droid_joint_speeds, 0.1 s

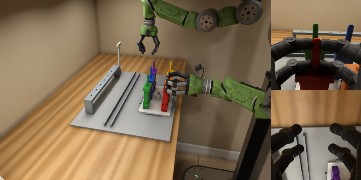R joints 14 -9 69 46 129 136 -64, 506 -303 140, 0 0 -100, -100 1 0, 41, tips 19 -28 147, 18 29 147, -18 28 146, -18 -29 146. L joints -72 -39 9 104 59 86 -8, 368 75 147, 100 -1 1, -1 -100 1, 6, tips 18 11 129, 18 -11 129, -18 -12 130, -18 11 129. Torso joints 832. Base. Camera 298 865 549, 21 -85 -49, -97 -24 0

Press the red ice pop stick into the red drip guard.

[0.00, -0.03, 0.03, 0.02, -0.01, 0.01, -0.01, 0.68, 0.000, 0.000, 0.000, 0.000, 0.000, 0.000, 0.000, 0.000, 0.000, 0.000, 0.000, 0.000, -0.03, -0.12, 0.07, 0.19, 0.04, 0.02, -0.15, 1.00, 0.000, 0.000, 0.000, 0.000, 0.000, 0.000, 0.000, 0.000, 0.000, 0.000, 0.000, 0.000, -0.001, 0.000, 0.000, 0.00]
